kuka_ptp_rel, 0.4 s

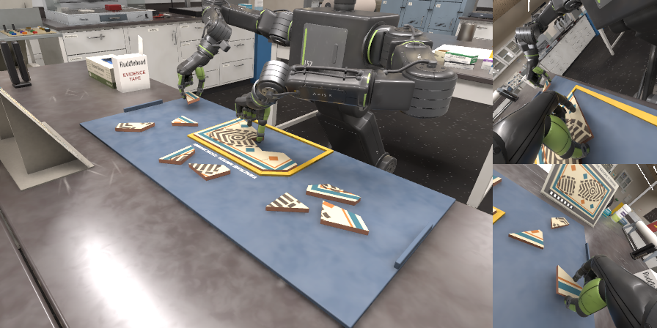R joints 118 73 -120 138 54 -77 85, 403 -285 50, 2 -2 -100, 97 -25 2, 18, tips 15 24 125, 15 69 125, 7 45 63, -10 41 57, -22 42 51. L joints 85 40 -90 102 124 -58 -61, 394 32 33, -3 -17 -98, 34 92 -17, 45, tips 15 -4 124, 16 -84 126, 6 -45 63, -10 -43 56, -22 -42 50. Torso joints 402. Base. Camera 951 663 399, -56 -66 -49, -77 63 2

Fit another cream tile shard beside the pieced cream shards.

R: PTP_REL {A1 0.61, A2 0.01, A3 0.68, A4 0.08, A5 1.11, A6 -0.59, A7 -0.43}
R: GRIP(2.8)
R: SET_ring({ring_x -0.4, ring_y 1.1, ring_z -0.8})
L: PTP_REL {A1 1.59, A2 0.31, A3 1.43, A4 0.42, A5 0.90, A6 -1.67, A7 1.55}
L: GRIP(42.7)
L: SET_thumb({thumb_x 0.5, thumb_y -1.8, thumb_z 0.0})
L: SET_index({index_x -0.3, index_y -2.3, index_z 0.0})
L: SET_middle({middle_x 0.0, middle_y 0.3, middle_z 6.7})
L: SET_ring({ring_x 0.1, ring_y 1.9, ring_z 5.8})
L: SET_little({little_x 0.1, little_y 2.1, little_z 4.7})
